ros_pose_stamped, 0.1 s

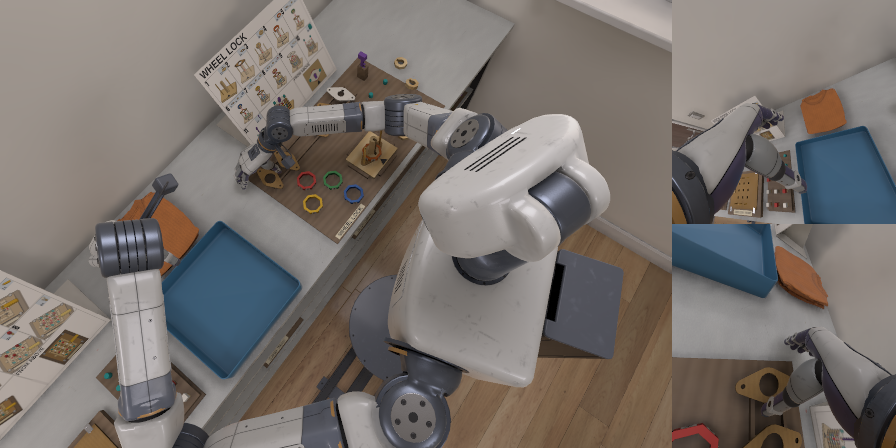R 603 -202 877, 0 0 -100, 71 70 0, 96, tips 15 -12 123, 21 106 124, 4 106 126, -13 106 122, -28 101 104. L 586 145 1243, 0 0 -100, -100 0 0, 96, tips 15 12 123, 21 -106 124, 4 -106 125, -13 -107 122, -28 -104 102. Base. Camera 176 182 1880, 15 -30 -94, -94 -35 -3
right_pose: {position: {x: 0.6031, y: -0.2019, z: 0.8768}, orientation: {x: 0.386, y: 0.922, z: 0.001, w: 0.001}}
right_gripper: {position: 0.0960}
right_thumb: {thumb_x: 0.0152, thumb_y: -0.0119, thumb_z: 0.1229}
right_index: {index_x: 0.0212, index_y: 0.1056, index_z: 0.1242}
right_middle: {middle_x: 0.0039, middle_y: 0.1057, middle_z: 0.1256}
right_ring: {ring_x: -0.0125, ring_y: 0.1062, ring_z: 0.1220}
right_little: {little_x: -0.0276, little_y: 0.1014, little_z: 0.1038}
left_pose: {position: {x: 0.5863, y: 0.1447, z: 1.2428}, orientation: {x: 0.707, y: -0.707, z: 0.000, w: 0.000}}
left_gripper: {position: 0.0960}
left_thumb: {thumb_x: 0.0151, thumb_y: 0.0120, thumb_z: 0.1231}
left_index: {index_x: 0.0211, index_y: -0.1057, index_z: 0.1242}
left_middle: {middle_x: 0.0040, middle_y: -0.1062, middle_z: 0.1253}
left_ring: {ring_x: -0.0125, ring_y: -0.1069, ring_z: 0.1216}
left_little: {little_x: -0.0281, little_y: -0.1044, little_z: 0.1022}
base: {forward: 0.0000, left: 0.0000, turn_left: 0.000}

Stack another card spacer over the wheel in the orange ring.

right_pose: {position: {x: 0.5975, y: -0.2119, z: 0.8828}, orientation: {x: 0.362, y: 0.932, z: -0.001, w: 0.005}}
right_gripper: {position: 0.0799}
right_thumb: {thumb_x: 0.0152, thumb_y: 0.0051, thumb_z: 0.1239}
right_index: {index_x: 0.0212, index_y: 0.0946, index_z: 0.1252}
right_middle: {middle_x: 0.0039, middle_y: 0.0947, middle_z: 0.1246}
right_ring: {ring_x: -0.0125, ring_y: 0.0952, ring_z: 0.1220}
right_little: {little_x: -0.0276, little_y: 0.0954, little_z: 0.1068}
